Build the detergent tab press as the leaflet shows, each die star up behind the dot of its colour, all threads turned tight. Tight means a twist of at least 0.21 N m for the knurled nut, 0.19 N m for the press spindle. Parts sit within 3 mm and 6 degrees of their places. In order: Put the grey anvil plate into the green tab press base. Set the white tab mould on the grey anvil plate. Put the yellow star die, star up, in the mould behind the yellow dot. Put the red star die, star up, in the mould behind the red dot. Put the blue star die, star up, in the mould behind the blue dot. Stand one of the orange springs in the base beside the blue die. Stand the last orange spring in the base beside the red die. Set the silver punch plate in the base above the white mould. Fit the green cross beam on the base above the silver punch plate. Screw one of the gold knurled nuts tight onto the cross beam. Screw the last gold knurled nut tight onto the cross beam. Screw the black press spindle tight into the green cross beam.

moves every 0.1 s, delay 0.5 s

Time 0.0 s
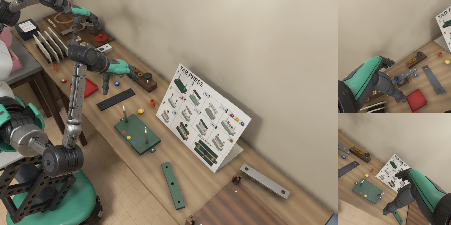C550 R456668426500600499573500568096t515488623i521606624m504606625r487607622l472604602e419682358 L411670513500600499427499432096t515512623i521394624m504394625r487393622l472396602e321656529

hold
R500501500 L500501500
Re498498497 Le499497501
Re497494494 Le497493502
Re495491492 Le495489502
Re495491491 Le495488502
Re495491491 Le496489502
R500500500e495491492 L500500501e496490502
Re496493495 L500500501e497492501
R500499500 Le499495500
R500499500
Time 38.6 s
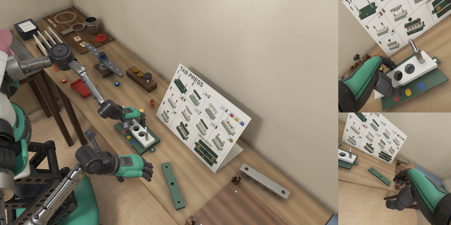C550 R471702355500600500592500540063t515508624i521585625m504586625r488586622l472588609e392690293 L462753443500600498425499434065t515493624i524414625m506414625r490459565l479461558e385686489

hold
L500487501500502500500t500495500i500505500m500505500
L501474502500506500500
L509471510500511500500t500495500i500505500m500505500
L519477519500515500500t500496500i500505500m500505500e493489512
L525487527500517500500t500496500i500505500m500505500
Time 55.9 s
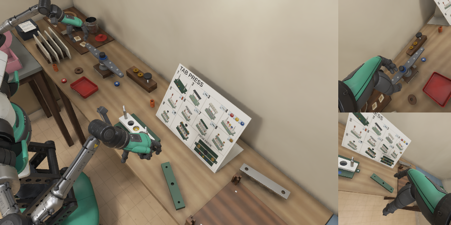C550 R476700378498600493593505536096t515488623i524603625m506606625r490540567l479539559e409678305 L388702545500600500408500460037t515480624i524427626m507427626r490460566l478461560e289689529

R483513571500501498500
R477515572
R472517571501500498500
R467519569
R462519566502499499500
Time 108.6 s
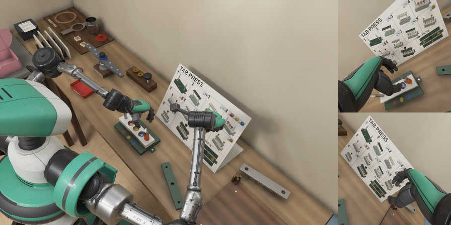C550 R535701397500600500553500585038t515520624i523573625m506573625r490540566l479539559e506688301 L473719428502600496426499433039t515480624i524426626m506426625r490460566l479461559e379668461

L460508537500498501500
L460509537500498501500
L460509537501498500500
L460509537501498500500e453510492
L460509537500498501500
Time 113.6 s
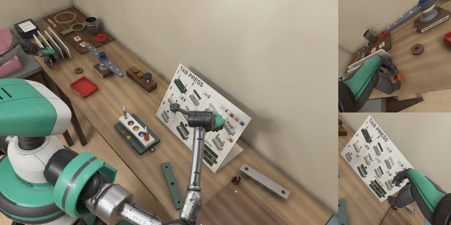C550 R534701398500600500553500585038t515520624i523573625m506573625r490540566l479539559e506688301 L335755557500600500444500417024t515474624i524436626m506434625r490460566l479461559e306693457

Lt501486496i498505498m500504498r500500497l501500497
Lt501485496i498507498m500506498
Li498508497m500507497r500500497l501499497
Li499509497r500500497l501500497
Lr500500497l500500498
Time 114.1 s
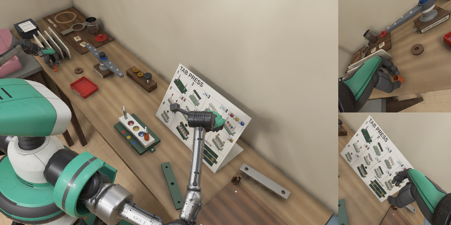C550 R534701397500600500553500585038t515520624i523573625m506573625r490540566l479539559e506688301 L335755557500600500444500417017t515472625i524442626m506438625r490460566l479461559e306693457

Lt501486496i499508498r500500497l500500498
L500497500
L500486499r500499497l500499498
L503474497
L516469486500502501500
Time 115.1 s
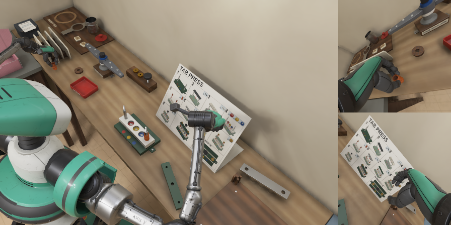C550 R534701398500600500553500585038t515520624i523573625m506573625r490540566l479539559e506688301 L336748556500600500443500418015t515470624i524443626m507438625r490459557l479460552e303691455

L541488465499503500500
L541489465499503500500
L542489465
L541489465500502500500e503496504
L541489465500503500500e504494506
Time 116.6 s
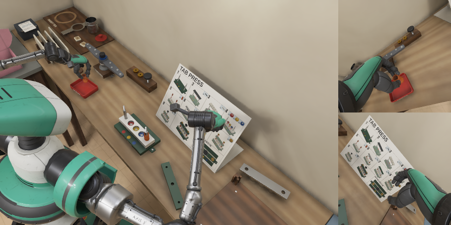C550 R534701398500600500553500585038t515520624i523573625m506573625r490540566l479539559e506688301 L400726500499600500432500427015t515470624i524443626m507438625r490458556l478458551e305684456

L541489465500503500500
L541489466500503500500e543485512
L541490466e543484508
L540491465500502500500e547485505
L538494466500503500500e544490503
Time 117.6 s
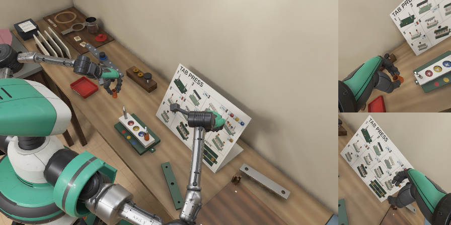C550 R534701398500600500553500585038t515520624i523573625m506573625r490540566l479539559e506688301 L444714462499600500425499434015t515470624i524443626m507438625r490458556l478458551e346671468

hold
L499500500
L498504500498500499500
L497509499496500498500
L498514499496500498500
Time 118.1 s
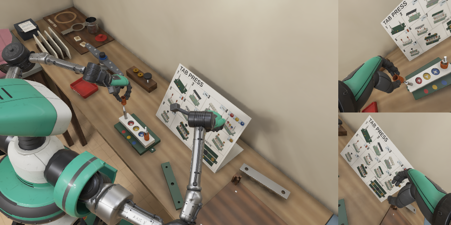C550 R534701398500600500553500585038t515520624i523573625m506573625r490540566l479539559e506688301 L451717457500600500424500435015t515470624i524443626m507438625r490458556l478458551e351671468

L499517500
L500517500500500500500
L500515500
L500508500
L499503500
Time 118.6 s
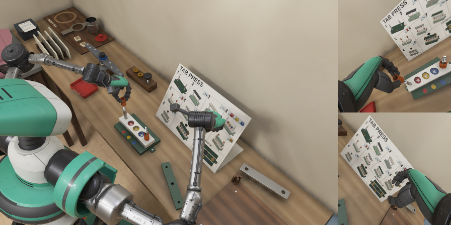C550 R534701397500600500553500585038t515520624i523573625m506573625r490540566l479539559e506688301 L450720456502600496424499435015t515470624i524443626m507438625r490458556l478458551e349674469

hold
hold
L500500499
L500501499t503486496i498508497m499506498r500499500
L500503500
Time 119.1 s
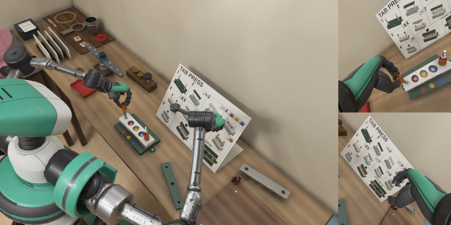C550 R534702397500600500553500585038t515520624i523573625m506573625r490540566l479539559e506688301 L450727456502600496424499435015t515470624i524443626m507438625r490458556l478458551e349677470

L500505501
L500506501
L500506501
L500503500
hold
hold
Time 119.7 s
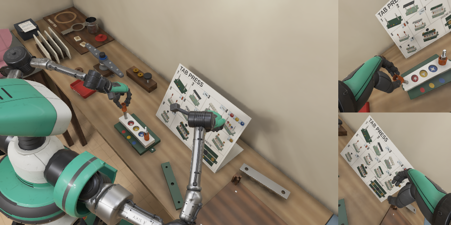C550 R534701397500600500553500585038t515520624i523573625m506573625r490540566l479539559e506688301 L450728456502600496424499435015t516470624i524443626m506439625r490457556l478458551e349678470

L500508500
L500518500e500505501
L499524500t501486496e500507501
L499523500e501508501
L500519500
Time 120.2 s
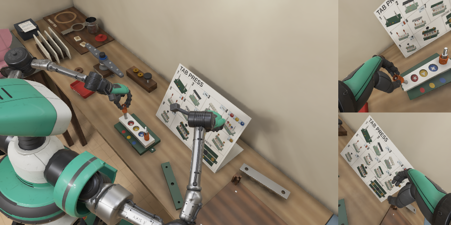C550 R534701397500600500553500585038t515520624i523573625m506573625r490540566l479539559e506688301 L450730456502600496424499435015t516470624i524443626m506439625r490457556l478458551e349678470

L500513500
L500507501
hold
hold
hold
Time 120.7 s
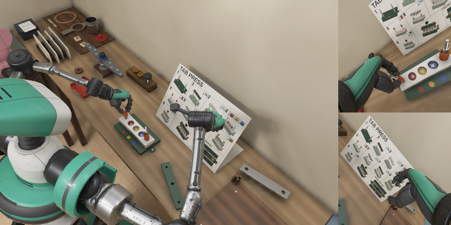C550 R534702397500600500553500585038t515520624i523573625m506573625r490540566l479539559e506688301 L450740456502600496424499435014t516470624i524443626m506439625r490457556l478458551e350682471

L500501500t500489497i499505498m500504499
Lt500496499i499502499m500501499
Lt500501500i500499500m500499500
Lt500501500i500499500m500499500
Lt500502500i500498500m500498500
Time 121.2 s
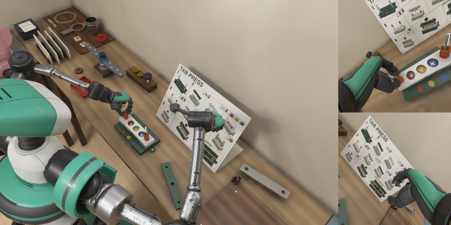C550 R534701397500600500553500585038t515520624i523573625m506573625r490540566l479539559e506688301 L450743456502600496424499435015t516470624i524443626m506439625r490457556l478458551e350683471

Lt500502500i500498500m500497500
Lt500505500i500493500m500494500r500501501l500501501
Lt500507500i500488500m500493500r500500503
Lt500504500r500501504l500501504
Lt500501500r500502507l501503505
Ll501502506
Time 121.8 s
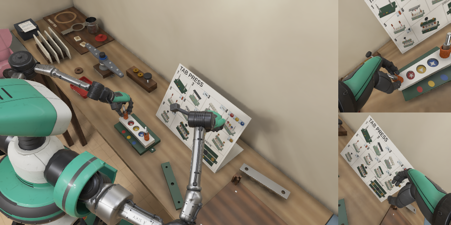C550 R534702397500600500553500585038t515520624i523573625m506573625r490540566l479539559e506688301 L450743456502600496424499435020t516473624i524440626m506436625r490457556l478458551e350683471

Lr500501505
L500498500m501499500r500500502l500500503
L500493500r500500502
L500487500r500500501
L499485500
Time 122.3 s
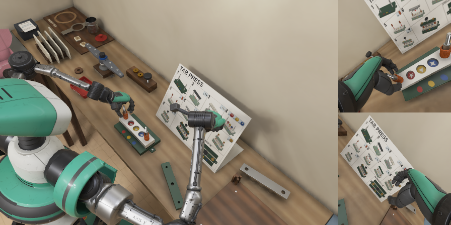C550 R534701397500600500553500585038t515520624i523573625m506573625r490540566l479539559e506688301 L450743456502600496424499435034t516478624i524428626m506429625r490460563l478461557e350683471

L499487500l501500500
L500492500t499500500
hold
hold
hold
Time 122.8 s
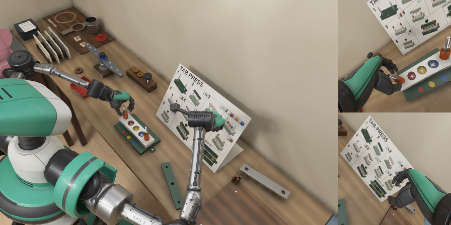C550 R534701397500600500553500585038t515520624i523573625m506573625r490540566l479539559e506688301 L450739456502600496424499435035t516478624i524428626m507428625r490460566l478461559e350682471

hold
R507495497t500497500i500503500m500504500 L499487500
R516492494500501500500t500491500i500509500m500509500 L497475501500499500500
R529501490501502500500m500509500 L485470508500497500500e482485497
R540513486500502500500 L470472516501496501500
R546520483500502500500 L461476521501496501500i499500500
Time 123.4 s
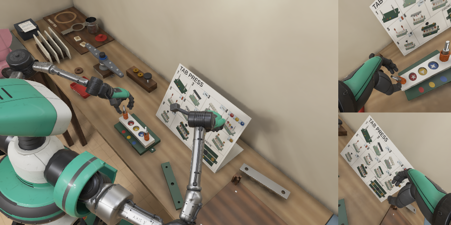C550 R534701397500600500553500585038t515520624i523573625m506573625r490540566l479539559e506688301 L450737456502600496424499435035t515478624i524428626m507428625r490460566l479461559e349681470

R546523484500502500500e499505498 L457482523500496501500
R546523484500502499500e501504500 L456485525500496501500
R546523484500503499500e502502502 L456487525500496501500
R546523484e503499505 L456487524501496501500
R545524484500502499500 L455488524501496501500
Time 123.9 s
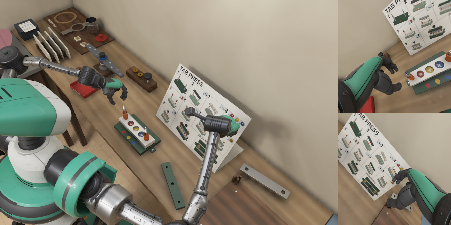C550 R551705391500600500556500583055t515512624i523582625m506582625r490540566l479539559e505688300 L439723462502600497428499431035t515478624i524428626m507428625r490460566l479461559e337676469

R544525485500503499500 L455488524500496501500
R543527486 L456488524500496501500
R542530486500502499500 L456488525500496501500
R539534487500503499500 L456488525501496500500
R530539490e507500516 L456489524501496500500
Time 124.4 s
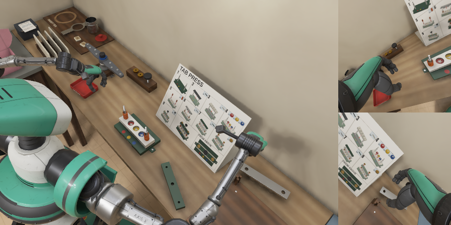C550 R576718383500600500559500581056t515512624i523582625m506582625r490540566l479539559e507689303 L415716476501600498433499426035t515478624i523428626m507428625r490460566l479461559e313679461

R519543494500502499500e506501513 L456489524500496501500
R509538497 L456488524500496501500
R503531500 L456489524500496501500
R500517501500501500500 L456488525501496501500
L458489523501496501500
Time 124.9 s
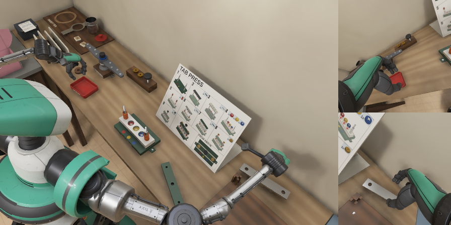C550 R597735375500600500562500578056t515512624i523582625m506582625r490540566l479539559e511689312 L392710490501600499439500421035t515478624i523428626m507428625r490460566l479461559e297684449

L466491519
L475493514500498500500
L487496507
hold
L500500500
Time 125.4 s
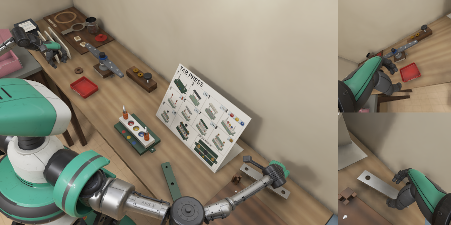C550 R599748375500600500564500577056t515512624i523582625m506582625r490540566l479539559e512690315 L368703503500600500445500416035t515478624i523428626m507428625r490460566l479461559e289687440

hold
R500501500
R500507501
R500514503500499500500
R500517502
R500516501
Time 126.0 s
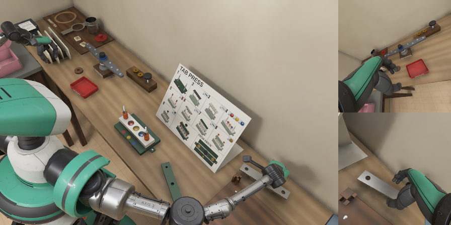C550 R599748375500600500564500577056t515512624i523582625m506582625r490540566l479539559e512690315 L361702507500600500447500415035t515478624i523428626m507428625r490460566l479461559e288688438

R500510500
hold
hold
Rt500504500i500497500m500498500
Rt500507500i500495500m500495500
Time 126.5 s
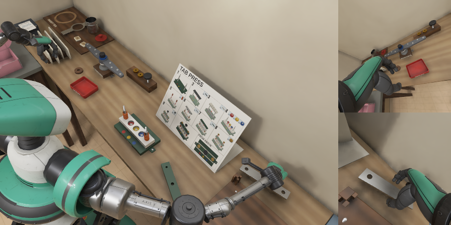C550 R599755375500600500563500578056t515512624i523582625m506582625r490540566l479539559e513692317 L361702507500600500447500415035t515478624i523428626m507428625r490460566l479461559e288688438

hold
Rt500505500i500495500m500495500
Rt500504500i500495500m500496500
Rm500496500
Rt500504500i500496500m500496500
Rt500504500i500496500m500496500
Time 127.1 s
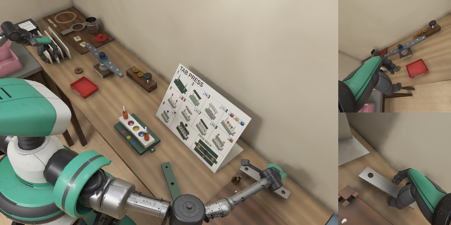C550 R599756375500600500563500578046t515517624i523578625m506578625r490540566l479539559e513692317 L361702507500600500447500415035t515478624i523428626m507428625r490460566l479461559e288688438

Rt500499500i500496500m500496500
Rt500501500i501500500m500501500
Rt501512497i500496499m500496498r500500499l500500499
Rt502525494i499491498m500491497r500500497l501500497
Rt503531490i498486496m500487495
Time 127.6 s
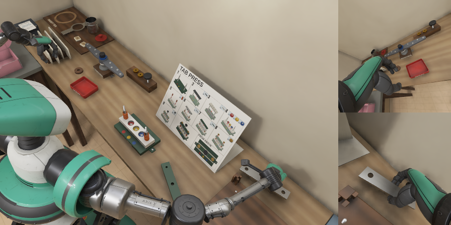C550 R599756375500600500563500577036t515521625i523571625m506572625r490540566l479539559e513692317 L361702507500600500447500415035t515478624i523428626m507428625r490460566l479461559e288688438

Rt503529491m499487496r500500497l501501497
Ri498485496m499485495r500500497
Rm499486496l500500498
Rr500500497l500500498
R499497499
R499486499t503529490r499501497l500501498
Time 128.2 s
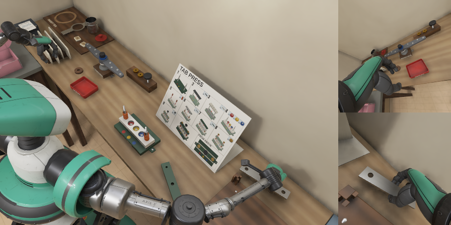C550 R599756375500600500563500577032t515524624i523571625m506571624r491540562l479540556e513692317 L361702507500600500447500415035t515478624i523428626m507428625r490460566l479461559e288688438

R500472500
R500457500501501500500
R499447500r500501499l500501498
R499443500500501500500
R499444500500501500500
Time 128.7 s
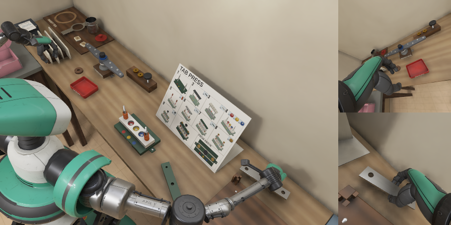C550 R599754375500600500563500578032t515524624i523571625m506571625r490540558l479540553e512691316 L362702507500600500447500415035t515478624i523428626m507428625r490460566l479461559e288688438

R499445500500501500500m500486495r500501499
R498445501500501500500
R493446503500502500500e501486506 Le500501500
R485450507e499488502
R471461513500501500500e497495492
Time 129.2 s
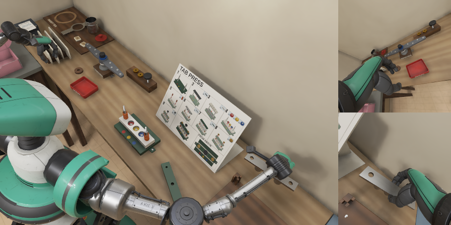C550 R599728375500600501564499576032t515524624i523571625m506571625r490542557l478542551e512687315 L361702507500600500447500415035t515478624i523428626m507428625r490460566l479461559e288688438

R460476518500502500500
R454489521500502500500
R452499522
R451504523500501501500
R451505524500501501500
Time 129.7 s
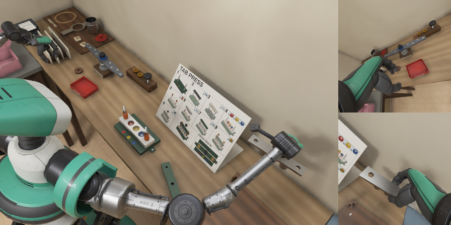C550 R592702378500600500566499575032t515524624i523571625m506571625r490542556l478542551e512682315 L361702507500600500447500415035t515478624i523428626m507428625r490460566l479461559e288688438

R451504523500501501500t501528491r500501500
R451504523500501501500
R451504523500501501500
R451505523
R451504523500501500500
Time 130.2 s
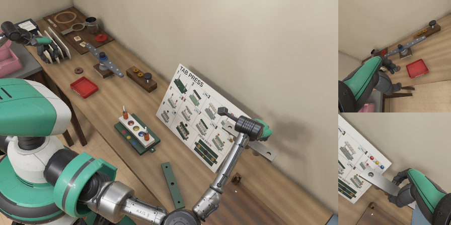C550 R567701390501600500569499573032t515524624i523571625m506571625r490542556l478542550e509686307 L361702507500600500447500415035t515478624i523428626m507428625r490460566l479461559e288688438

R451504523
R451504523500501501500
R451503523500501501500
R451503523500502501500e507488520 Le500501500
R452504523e506485523
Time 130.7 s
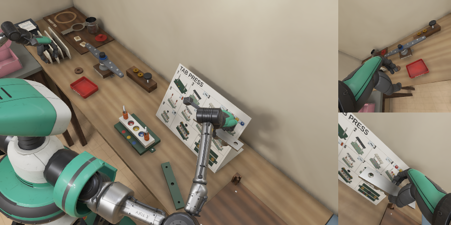C550 R541704403501600500570499571032t514524624i523571625m506571625r490543556l478542551e509686307 L361702507500600500447500415035t515478624i523428626m507428625r490460566l479461559e288688438

R452503523501501500500
R451504522500501500500
R451503523
R451504523500501501500
R451504523e499481543
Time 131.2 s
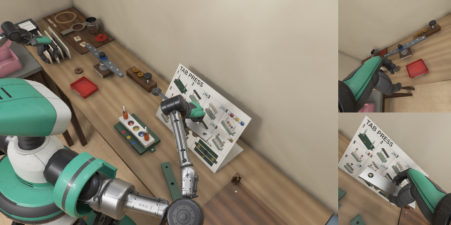C550 R515707416500600500572499569032t514524624i523571625m506571625r490543556l478542551e512681317 L361702507500600500447500415035t515478624i523428626m507428625r490460566l479461559e288688438

R451504522500501500500
R451504522500502500500
R452507522
R456514521500501501500e486491546
R463521518500501501500e485496541
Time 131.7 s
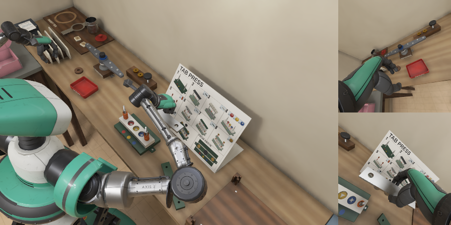C550 R489710428500600500573500568032t514524624i523571625m506571625r490543556l478542551e514673338 L361702507500600500447500415035t515478624i523428626m507428625r490460566l479461559e288689438

R478525510501501500500t503529491e491503526
R492524503e498508511
R500515499e501506502
hold
hold
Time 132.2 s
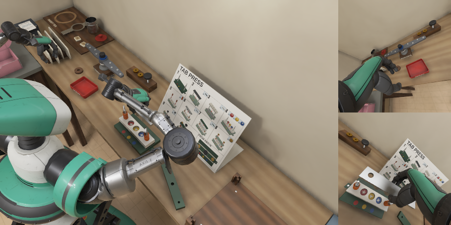C550 R465717440500600499575500566032t514524624i523571625m506571625r490543556l478542551e508667364 L361702507500600500447500415035t515478624i523428626m507428625r490460566l479461559e288689438

hold
R499505497500501501500
R500513496500501502500
R500517496
R500517498
